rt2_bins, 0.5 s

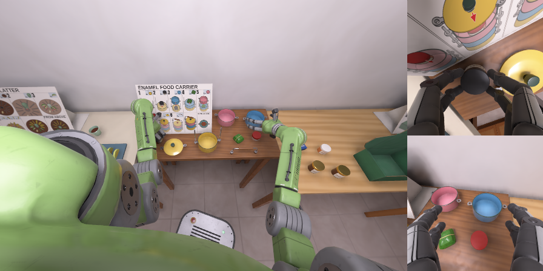R 683 -109 150, 71 41 -58, 50 -87 0, 121, tips 18 -68 147, 18 68 147, -18 68 147, -18 -68 147. L 460 441 39, 1 0 -100, -17 -99 0, 42, tips 18 29 147, 18 -29 147, -18 -30 147, -18 29 147. Base. Camera 100 23 781, 52 17 -84, 32 -95 0

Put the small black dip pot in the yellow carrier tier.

0 128 128 128 128 128 128 11 128 128 128 128 128 128 128 128 128 128 128 128 131 117 152 128 127 125 207 128 120 126 128 136 125 128 138 125 128 120 125 128 128 128
